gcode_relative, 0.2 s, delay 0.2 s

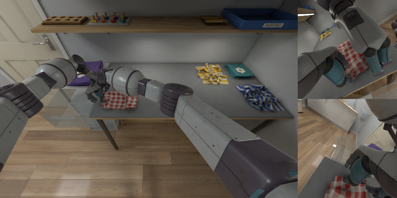R 712 368 850, 0 0 -100, 12 99 0, 28, tips 21 34 153, 30 82 154, 6 82 154. L 824 365 850, -1 0 -100, -2 100 0, 29, tips 21 -33 153, 30 -82 155, 6 -82 155. Base. Head 0 49. Camera 161 0 1495, 66 0 -75, 0 -100 0

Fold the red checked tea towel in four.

T1 G91 G1 X-0.7 Y-6.1 Z-1.0 A-0.5 B0.0 C0.7 S33.3
T1 M100 (thumb) 0.0 -3.1 -0.1
T1 M100 (index) 0.3 3.6 0.1
T1 M100 (middle) -0.1 3.3 0.2
T2 G91 G1 X0.0 Y-0.6 Z-1.8 A-0.4 B0.1 C0.0 S33.0
T2 M100 (thumb) 0.3 3.0 -0.1
T2 M100 (index) 0.0 -3.4 0.0
T2 M100 (middle) 0.0 -3.2 -0.2
